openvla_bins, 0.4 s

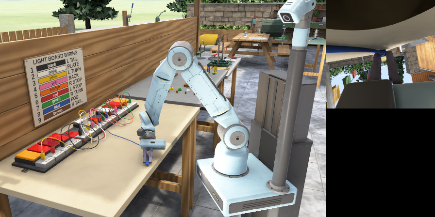R -70 213 1203, -4 87 -50, 100 1 -5, 12. Base. Camera 1460, 0 -94 -33

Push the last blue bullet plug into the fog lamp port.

117 92 121 159 103 120 0 128 128 128
